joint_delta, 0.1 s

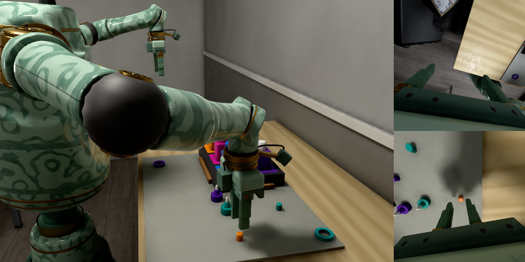R joints 84 66 -98 111 104 -88 70, 414 -336 61, 1 0 -100, 4 -100 0, 30. L joints 125 87 -106 112 141 -126 70, 366 458 254, 1 0 -100, 0 -100 0, 110. Torso joints 367. Base. Camera 196 -868 449, 22 92 -33, 97 -24 -2

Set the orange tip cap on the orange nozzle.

R488503501494490514463500 B500500500
